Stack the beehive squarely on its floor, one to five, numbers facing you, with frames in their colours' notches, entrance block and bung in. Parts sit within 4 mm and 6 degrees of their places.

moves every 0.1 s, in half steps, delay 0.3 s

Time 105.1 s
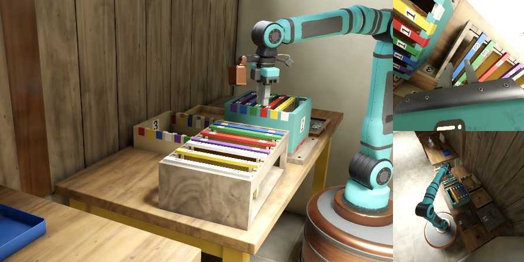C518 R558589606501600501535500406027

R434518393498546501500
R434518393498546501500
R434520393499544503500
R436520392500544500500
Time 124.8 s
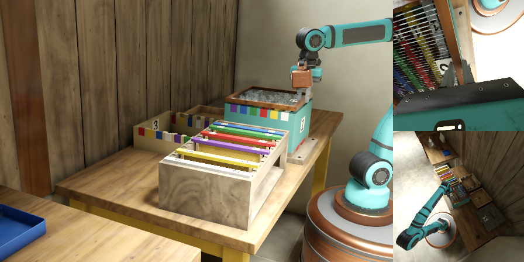C518 R604597650499600500590501456018

hold
hold
R502500499499500498518
hold
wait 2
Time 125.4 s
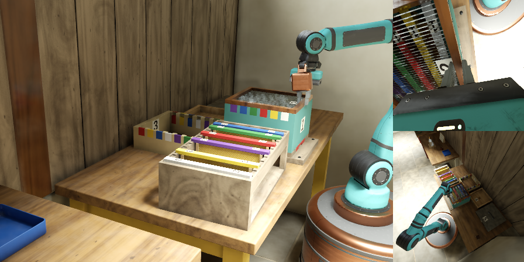C518 R604598650498600501590502456018

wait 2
R500484500
R500462500
R498432501501502502500
R493412505501504502500
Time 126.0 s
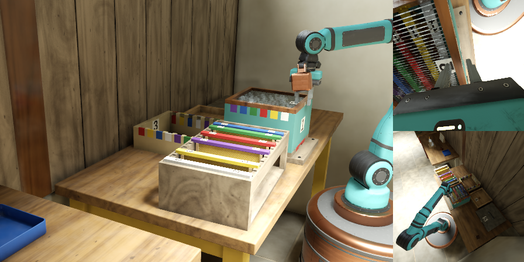C518 R604598650499600500590501456036

R475410512500512500500
R453424518500522500500
R429454528499532498500
R414480534500538500500
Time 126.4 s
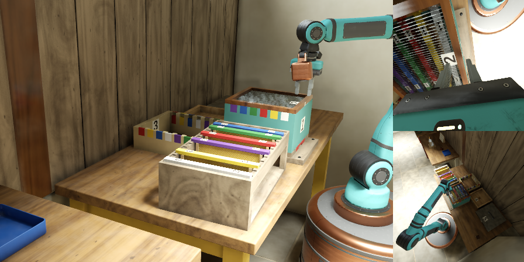C518 R603585651498600500588502453036

R403502538500542500500
R400510540500544500500
R400512540500544500500
R400514540500544500500
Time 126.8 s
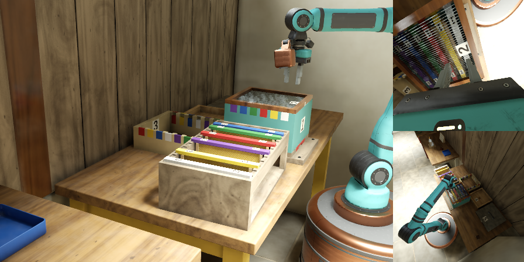C518 R589579656499600500576501436036

R400514542501544502500
R400514542501546502500
R400514542501546502500
R400512540500544500500
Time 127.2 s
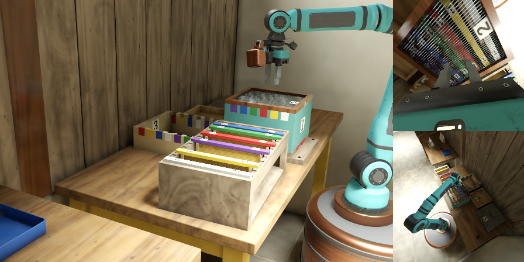C518 R573581662500600500559500419036

R400512540500544500500
R400514540500544500500
R400520542501544502500
R400528540501544502500
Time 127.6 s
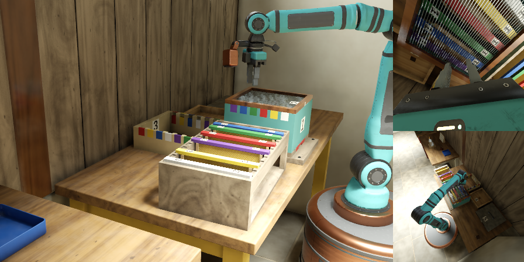C518 R555584668500600500535500406036

R400542540501544502500
R400554540500544500500
R403566538500544500500
R404572540500544500500
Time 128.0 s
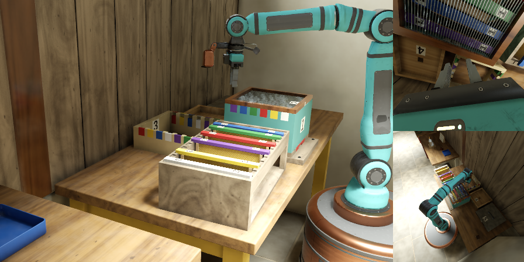C518 R534589676500600500505500400036

R408578539500542500500
R409578536501540502500
R418578532501536502500
R429570528501532502500
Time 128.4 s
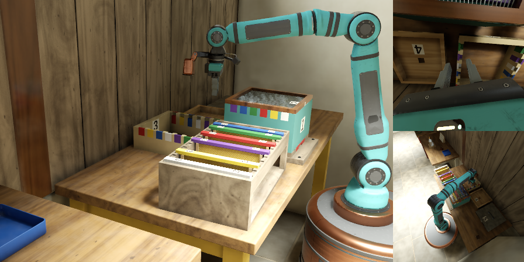C518 R519600682500600499481499402036

R449556522500524500500
R465540514500516500500
R483520507
hold
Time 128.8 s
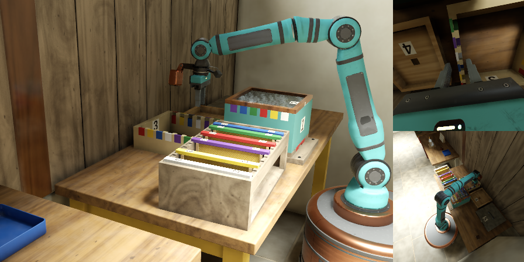C518 R505614687500600499460499408036

R500498500
hold
hold
hold
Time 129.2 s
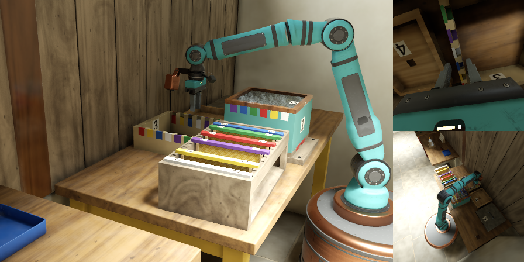C518 R501618689500600499456500410036

hold
hold
R504496499
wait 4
R500514500
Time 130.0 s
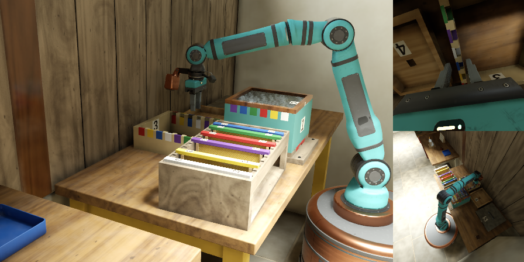C518 R502618689500600499456500410036

R500532500
R500554500
R500568500
R502576499
R502576499
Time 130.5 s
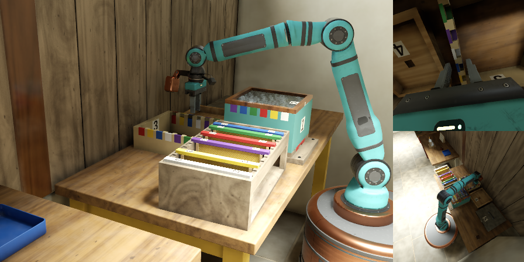C518 R501622689500600499456500410036

R502562499
R502544499
R502524499
hold
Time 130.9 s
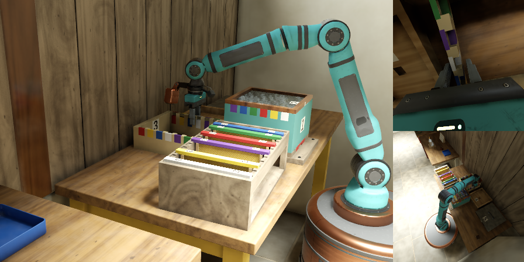C518 R501636689500600499456500410036

hold
hold
R502498499500502500464
hold
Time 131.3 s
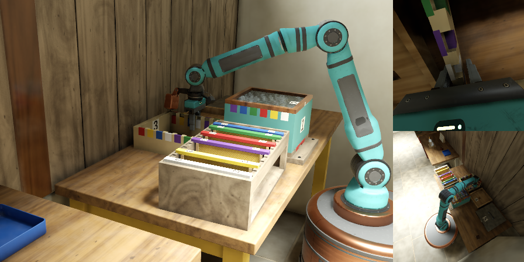C518 R501639689500600499456500410036

hold
hold
hold
hold
R502478499
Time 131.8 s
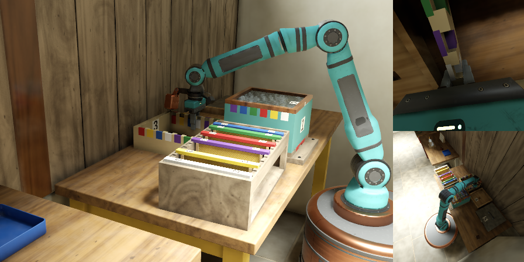C518 R501639689500600500456500410018

R502456499
R502422499
R502394499
R506368500495500504500
R508358499
R513356499
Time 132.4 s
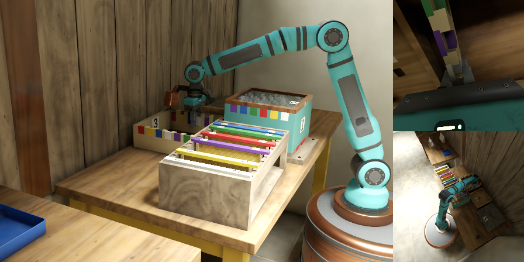C518 R501634689502600502455503411018

R516358498
R519358499
R523360499
R528362500
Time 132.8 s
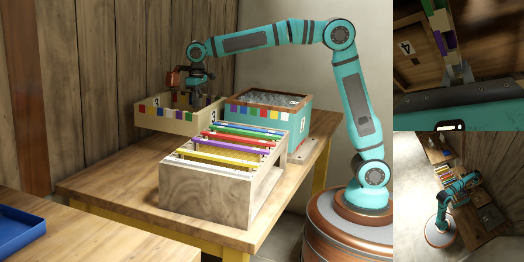C518 R502612689501600502456502410018

R537368501
R558388501
R582414500
R610448500
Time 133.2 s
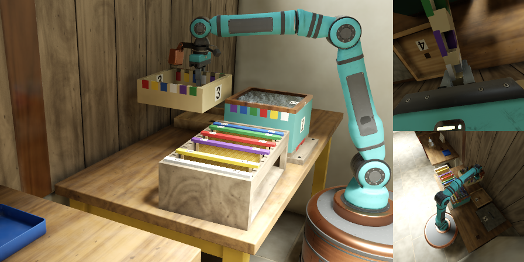C518 R507585689501600502456502410018

R625476500
R634498501
R636506502
R636508502
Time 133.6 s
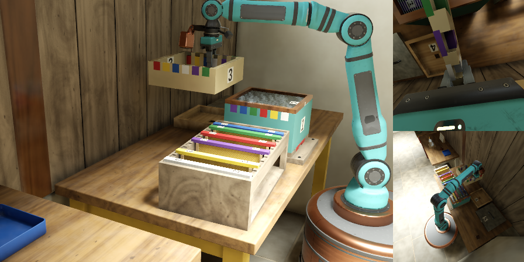C518 R519573690501600502456503410018

R636508502
R636508500
R636508500
R636508502
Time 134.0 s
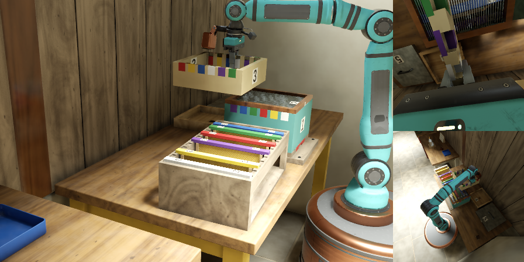C518 R545574691501600503456503410018

R634510503
R623516501
R610520500
R584520499
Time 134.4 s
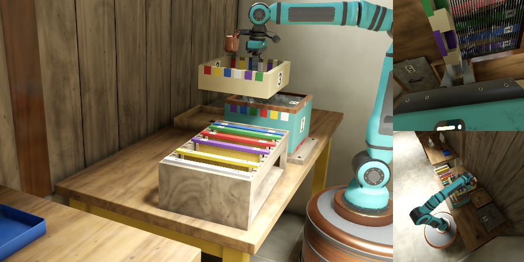C518 R569577692501600502456503410018

R560514500
R532504498
hold
R504494499
